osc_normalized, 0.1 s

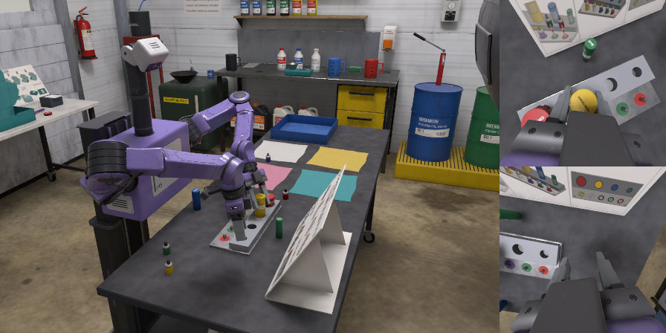R 460 -131 142, 13 5 -99, 36 -93 0, 51. L 420 145 86, 45 -30 -84, -56 -83 0, 42. Base. Camera 893 -1098 817, -35 85 -40, 93 37 -2

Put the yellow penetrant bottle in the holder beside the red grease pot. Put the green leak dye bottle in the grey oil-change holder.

[0.000, 0.000, 0.000, 0.000, 0.000, 0.000, -0.08, 0.000, 0.000, 0.000, 0.000, 0.000, 0.000, -0.27, 0.000, 0.000, 0.000]
